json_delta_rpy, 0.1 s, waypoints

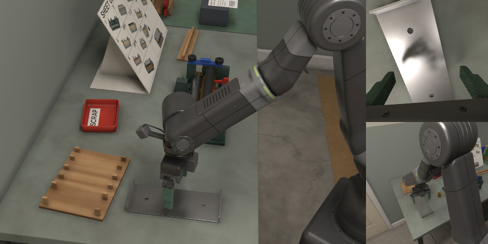R 458 248 48, 0 0 -100, 33 -95 0, 102. Base. Camera 2 912 901, 44 -64 -63, -80 -59 5

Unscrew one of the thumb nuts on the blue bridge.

{"arm": {"position": {"x": 16.1, "y": -23.5, "z": 25.9}, "rotation": {"roll": -0.1, "pitch": 0.0, "yaw": -25.0}, "grip": 0.60}, "base": {"forward": 0.6, "left": -0.5, "turn_left": 0.0}}
